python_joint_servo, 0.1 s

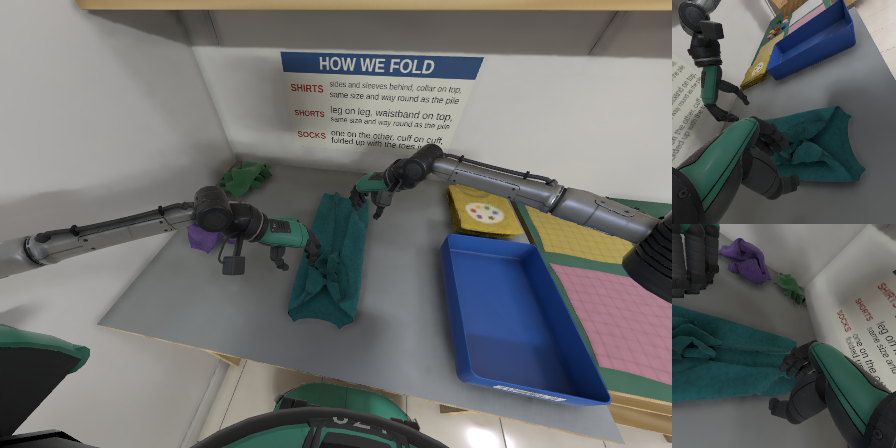R joints 82 30 -90 84 78 -44 -5, 564 0 108, 7 -3 -100, 52 86 1, 42, tips 15 18 124, 21 76 125, 4 75 125, -12 76 122, -27 78 109. L joints 51 72 -65 128 77 -47 -12, 380 147 103, 0 0 -100, -46 89 0, 43, tips 15 -18 125, 21 -76 126, 4 -76 125, -12 -76 121, -28 -78 109. Torso joints 272. Base. Head 9 43. Camera 123 12 544, 65 11 -75, 15 -99 -1
right.servo_j([1.439, 0.519, -1.571, 1.464, 1.364, -0.776, -0.083])
right.gripper.move(0.042)
right.move_thumb(0.015, 0.018, 0.124)
right.move_index(0.021, 0.076, 0.125)
right.move_middle(0.004, 0.075, 0.125)
right.move_ring(-0.012, 0.076, 0.122)
right.move_little(-0.027, 0.078, 0.109)
left.servo_j([0.895, 1.265, -1.130, 2.228, 1.341, -0.824, -0.212])
left.gripper.move(0.043)
left.move_thumb(0.015, -0.018, 0.125)
left.move_index(0.021, -0.076, 0.126)
left.move_middle(0.004, -0.076, 0.125)
left.move_ring(-0.012, -0.076, 0.121)
left.move_little(-0.028, -0.078, 0.109)
torso.move(0.272)
base.move(0.000, 0.000, 0.000)
head.move(0.151, 0.751)

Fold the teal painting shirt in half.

right.servo_j([1.434, 0.637, -1.595, 1.731, 1.169, -0.801, 0.234])
right.move_middle(0.004, 0.076, 0.126)
right.move_little(-0.028, 0.077, 0.110)
left.servo_j([0.866, 1.313, -1.134, 2.295, 1.232, -0.792, -0.053])
left.move_index(0.021, -0.076, 0.125)
head.move(0.149, 0.750)
